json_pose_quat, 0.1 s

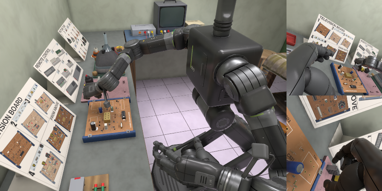R 571 -176 77, 0 -62 -78, 100 0 1, 24, tips 15 20 124, 15 74 126, 6 44 74, -10 40 66, -21 39 59. L 277 352 281, 9 -96 -27, -99 -8 -7, 96, tips 15 12 123, 21 -106 124, 4 -106 125, -13 -107 122, -28 -104 102. Base. Camera 414 658 685, -11 -79 -60, -99 15 -1
{"right": {"position": [0.571, -0.176, 0.077], "rotation": [0.235, 0.669, 0.666, -0.232], "gripper": 0.024, "thumb": [0.015, 0.020, 0.124], "index": [0.015, 0.074, 0.126], "middle": [0.006, 0.044, 0.074], "ring": [-0.010, 0.040, 0.066], "little": [-0.021, 0.039, 0.059]}, "left": {"position": [0.277, 0.352, 0.281], "rotation": [0.391, 0.569, -0.556, 0.463], "gripper": 0.096, "thumb": [0.015, 0.012, 0.123], "index": [0.021, -0.106, 0.124], "middle": [0.004, -0.106, 0.125], "ring": [-0.013, -0.107, 0.122], "little": [-0.028, -0.104, 0.102]}, "base": [0.000, 0.000, 0.000]}

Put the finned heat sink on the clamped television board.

{"right": {"position": [0.599, -0.227, 0.077], "rotation": [0.241, 0.666, 0.665, -0.236], "thumb": [0.015, 0.019, 0.124], "ring": [-0.010, 0.041, 0.066], "little": [-0.021, 0.040, 0.059]}, "left": {"position": [0.277, 0.351, 0.281], "rotation": [0.390, 0.569, -0.556, 0.463]}}
